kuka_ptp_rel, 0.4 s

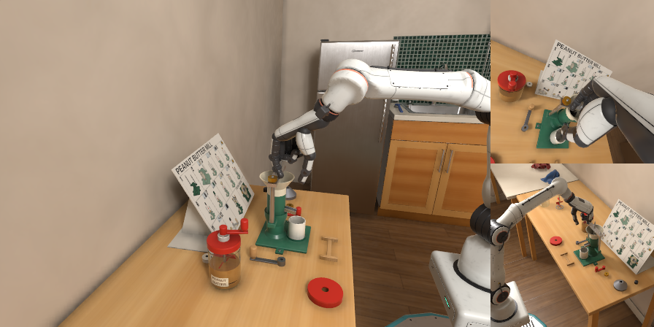R joints -21 8 78 -48 79 23, 656 150 245, 0 0 -100, 94 -35 0, 27, tips 21 33 176, 22 99 178, 9 62 105, -14 58 94, -31 55 85. Torso joints 305. Base. Camera 546 944 568, 28 -90 -34, -96 -29 -1

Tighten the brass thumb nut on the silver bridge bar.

PTP_REL {A1 0.92, A2 0.48, A3 -1.60, A4 2.64, A5 -0.95, A6 -4.58}
GRIP(20.2)
SET_thumb({thumb_x -0.1, thumb_y 4.8, thumb_z 0.0})
SET_index({index_x 0.1, index_y -3.7, index_z 0.0})
